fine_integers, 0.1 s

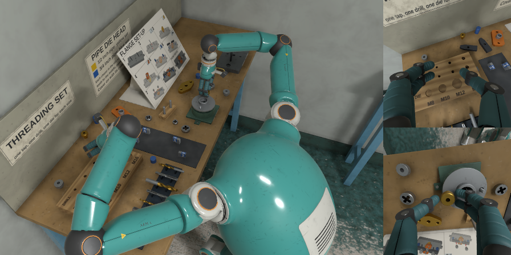R 457 -240 98, 0 0 -100, -29 96 0, 29, tips 0 -24 145, 12 23 147, -12 22 146. L 470 299 201, 65 11 -75, 1 -99 -14, 48, tips 0 33 145, 12 -32 146, -12 -32 147. Base. Camera -173 567 980, 45 -50 -74, -74 -67 0
45723,-23965,9842,-4634,31037,66,2919,0,-2369,14531,1151,2272,14667,-1151,2249,14640,46998,29903,20144,-28215,621,-10429,4805,0,3301,14533,1151,-3201,14636,-1152,-3227,14656,0,0,0

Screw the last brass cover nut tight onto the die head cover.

45793,-23925,9822,-12136,28952,77,2934,0,-2317,14526,1152,2283,14661,-1152,2214,14631,46997,29923,20169,-28210,621,-10432,4818,0,3264,14524,1151,-3208,14630,-1152,-3218,14663,-21,1,0
